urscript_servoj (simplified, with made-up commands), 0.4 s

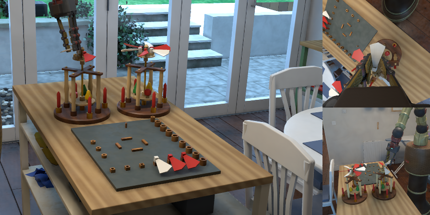R joints -31 36 1 102 -24 46 -162, 583 242 1094, 11 -28 -95, -49 82 -30, 27. Torso joints 381. Base. Camera -308 -1543 1561, 56 75 -33, 81 -58 5
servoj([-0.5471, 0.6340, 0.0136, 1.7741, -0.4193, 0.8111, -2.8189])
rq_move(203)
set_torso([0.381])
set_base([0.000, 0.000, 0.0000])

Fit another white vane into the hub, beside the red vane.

servoj([-0.5434, 0.6376, 0.0234, 1.7817, -0.4287, 0.7910, -2.8097])
rq_move(212)
